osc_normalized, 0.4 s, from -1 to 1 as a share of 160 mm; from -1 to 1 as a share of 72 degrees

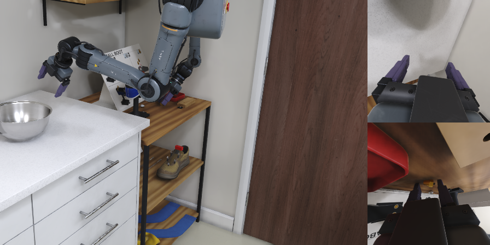R 225 -522 22, 48 43 -77, -67 75 0, 43. L 574 61 243, 52 -22 -83, 78 -27 56, 94. Base. Camera -171 1634 787, 11 -92 -37, -99 -15 7

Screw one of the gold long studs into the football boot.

[0.008, 0.010, -0.015, 0.000, 0.000, 0.000, 0.93, 0.000, 0.000, 0.000, 0.000, 0.000, 0.000, -1.00, 0.000, 0.000, 0.000]
